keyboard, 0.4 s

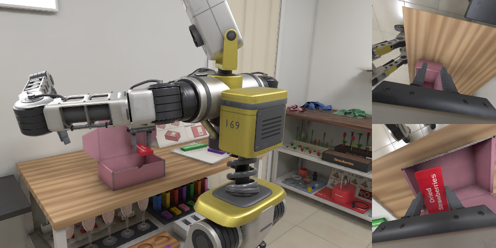R -182 383 1136, 0 100 0, -84 0 -53, 52. L -422 294 954, 21 97 16, -61 0 79, 34. Base. Camera 505, 0 24 97, 100 -1 0

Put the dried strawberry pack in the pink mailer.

R> a58 f3 s40 q4 x4
